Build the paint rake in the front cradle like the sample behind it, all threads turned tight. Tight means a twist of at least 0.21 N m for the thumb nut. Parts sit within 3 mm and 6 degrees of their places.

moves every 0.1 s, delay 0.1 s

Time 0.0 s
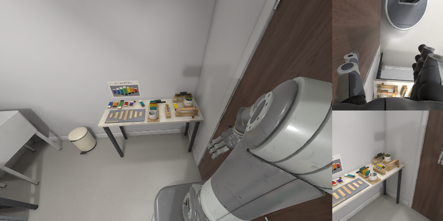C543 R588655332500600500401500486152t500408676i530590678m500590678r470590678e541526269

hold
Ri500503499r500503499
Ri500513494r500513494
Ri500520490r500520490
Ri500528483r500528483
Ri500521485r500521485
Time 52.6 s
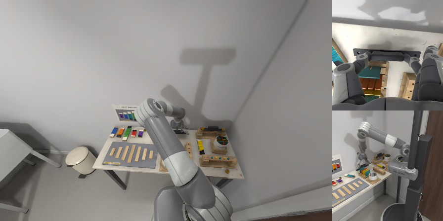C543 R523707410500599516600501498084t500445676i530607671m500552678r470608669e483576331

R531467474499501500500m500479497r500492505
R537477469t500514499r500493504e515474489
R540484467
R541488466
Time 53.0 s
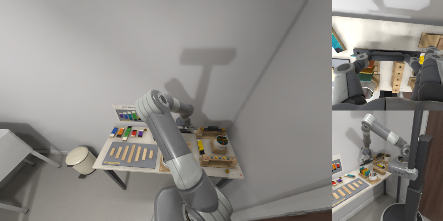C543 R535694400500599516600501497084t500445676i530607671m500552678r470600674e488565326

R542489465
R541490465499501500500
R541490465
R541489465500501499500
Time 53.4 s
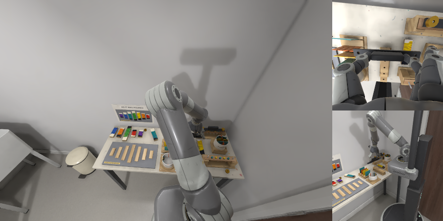C543 R553689384500599515600501497084t500445676i530607671m500552678r470598675e500555323

R541489465e523486493
R541490465499501500500
R540490466
R541489466
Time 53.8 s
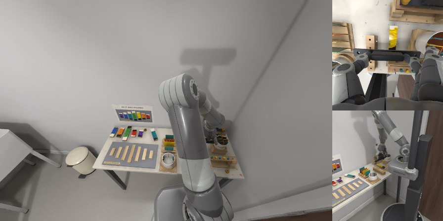C543 R572685369500599516600500496084t500445676i530607671m500552678r470598675e511548320

R541490465
R541491466499501499500
R539495467
R535501470
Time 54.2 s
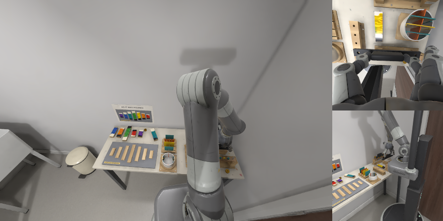C543 R592680352501599515600500495084t500445676i530607671m500552678r470598675e527542317

R524508479
R512513490
R504509497
R501503499
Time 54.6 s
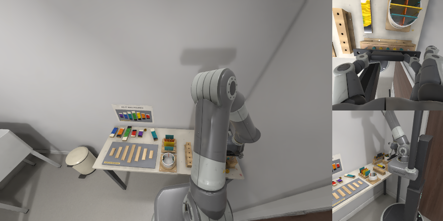C543 R601683344500599515600500495084t500445676i530607671m500552678r470598675e534543319

hold
hold
hold
R500502501500501500500
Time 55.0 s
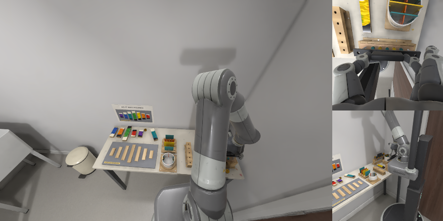C543 R602684344501599515600500495084t500445676i530607671m500552678r470598675e535544320

R500504501
R500505501
R500505500
R500505500501501500500
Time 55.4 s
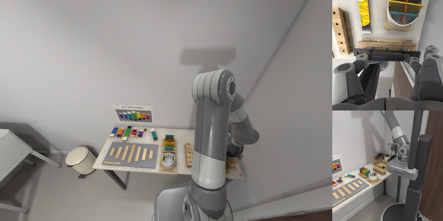C543 R602686344501599514600500494084t500445676i530607671m500552678r470598675e535545321

R500505500
R500505500500500500500
R499506500
R500506500
